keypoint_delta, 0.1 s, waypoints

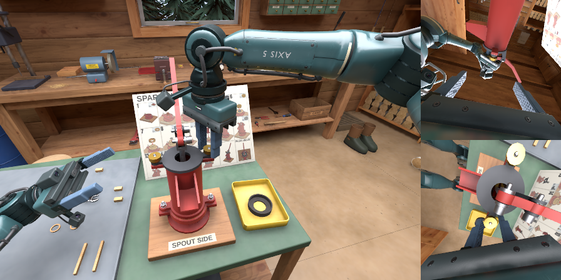R -4 261 349, 1 100 1, -68 0 73, 33. L -231 282 302, 90 -41 18, -19 0 98, 104. Base. Head -11 34. Camera 508, 0 57 82, 100 0 0

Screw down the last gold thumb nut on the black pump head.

R500500500516500531483501467 L500500500500500499500500499 B500500500 E504497
